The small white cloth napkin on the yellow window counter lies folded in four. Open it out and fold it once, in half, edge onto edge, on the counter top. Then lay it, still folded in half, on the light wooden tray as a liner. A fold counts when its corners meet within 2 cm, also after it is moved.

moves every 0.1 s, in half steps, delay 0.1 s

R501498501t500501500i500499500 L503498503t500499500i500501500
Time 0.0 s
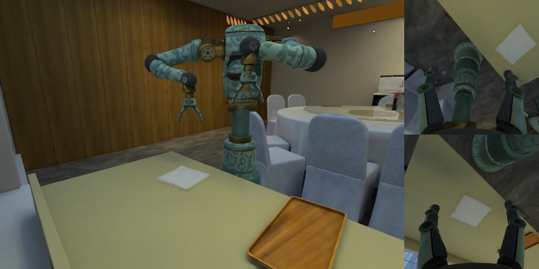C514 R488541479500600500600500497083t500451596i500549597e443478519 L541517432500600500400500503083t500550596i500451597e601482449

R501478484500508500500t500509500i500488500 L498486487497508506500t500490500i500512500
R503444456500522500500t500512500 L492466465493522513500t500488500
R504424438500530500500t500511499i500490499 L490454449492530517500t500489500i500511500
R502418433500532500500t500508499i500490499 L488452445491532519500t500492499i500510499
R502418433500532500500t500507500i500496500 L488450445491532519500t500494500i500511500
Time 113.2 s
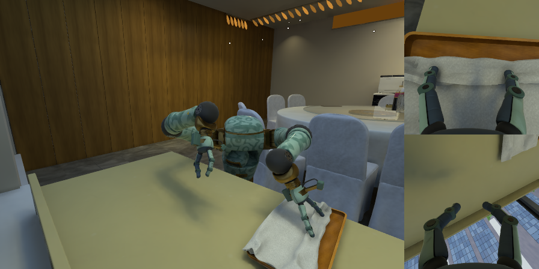C514 R502558375492582443557457430029t500480597i500519597e473542450 L572587364546579460435500424083t500550596i500451597e588549434

L510502498
L513502495t500499500
L514504494
L515504492
L515504492t500498501
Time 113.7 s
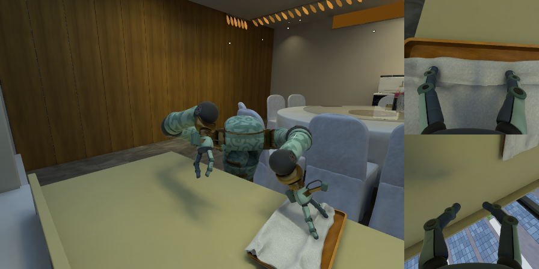C514 R502558375492582443557457430029t500480597i500519597e473542450 L574587362546579461435500424083t500551595i500450597e588550434

L515502492t500497501
L513502495
L510502498t500497502i500501500
L507502501500500500500t500497502
hold
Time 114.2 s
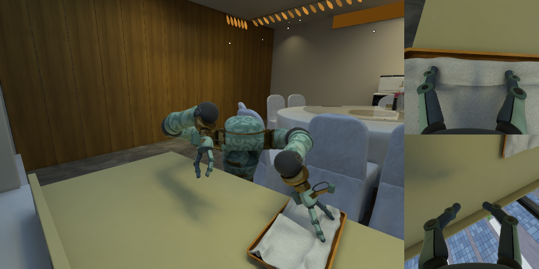C514 R502558375492582443557457430029t500480597i500519597e473542450 L576587360546579460435500424083t500551596i500450596e587551433

Lt500496501
hold
L502498504500500500500i500501501
L503492506t500496502
L504482507
R502498504 L505468518t500499501
L507456534t500502499
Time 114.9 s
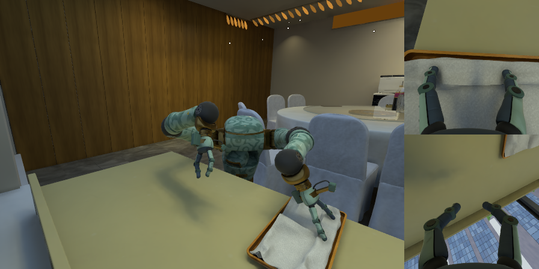C514 R502558375492582443557457430029t500480597i500519597e473542451 L577584361546580460435500424083t500547598i500451597e589548434

L509450549501502501500t500503499
L509448561503502503500i500499500
L511452570504506504500
L511456579506508505500
L511456585507510507500
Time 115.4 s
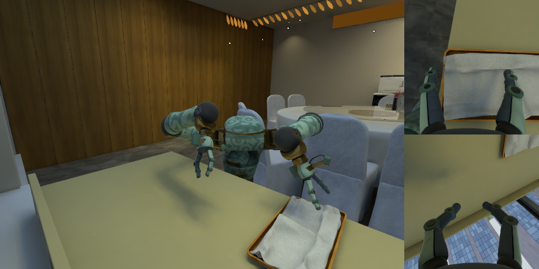C514 R502558375492582443557457430029t500480597i500519597e473542451 L579572375543581461432500427083t500550597i500450597e605535441

L510456586507510507500
L511458585507510507500
L510458583507510507500
L510456583507510507500e542476542
L511456582507510507500
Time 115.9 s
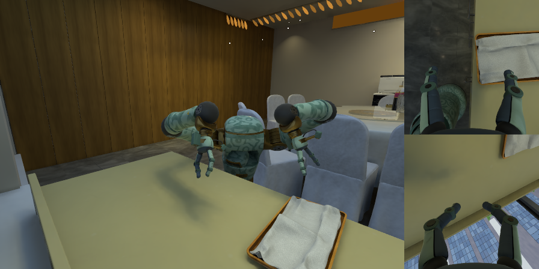C514 R502558375492582443557457430029t500480597i500519597e473542450 L581560398534586463425500434083t500550597i500450597e619527453

L508470559506508505500
L504488525
R501500501501500501500
hold
R500498503
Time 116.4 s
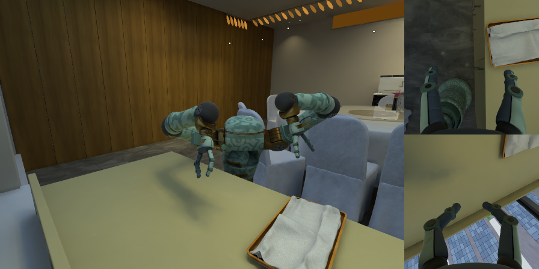C514 R502558375492582444557458430029t500480597i500519597e473542450 L582555407529589464422500437083t500550597i500450597e623525457

hold
hold
hold
hold
hold
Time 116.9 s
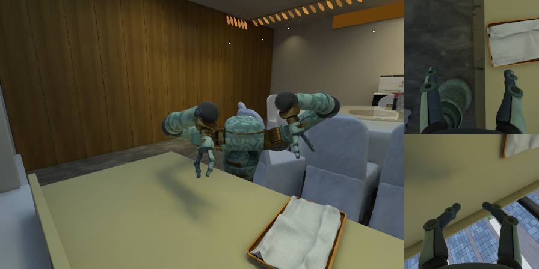C514 R502558375492582444557458430029t500480597i500519597e473542450 L582555407529589464422500437083t500550597i500450597e623525457

hold
hold
hold
hold
hold
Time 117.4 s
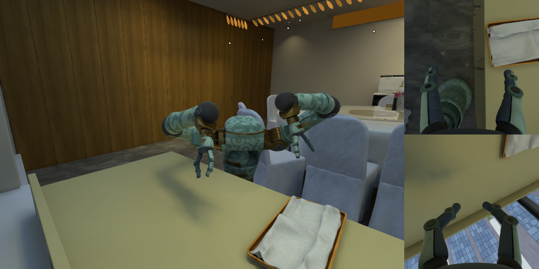C514 R502558375492582444557458430029t500480597i500519597e473542450 L582555407529589464422500437083t500550597i500450597e623525456

done
